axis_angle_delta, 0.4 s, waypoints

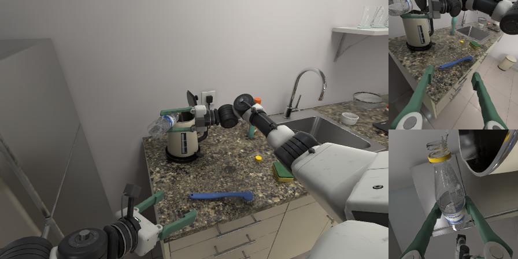R 744 -399 256, 57 82 -5, -11 2 -99, 55. L 456 -237 172, 23 -87 -43, -97 -26 1, 100. Camera 155 -58 634, 65 -54 -53, -64 -77 0

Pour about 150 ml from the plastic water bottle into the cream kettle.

right position: 0.0 0.0 0.3; rotation: 0.86 0.51 0.00 1.3; gripper: 5.2
left position: 0.0 0.0 0.0
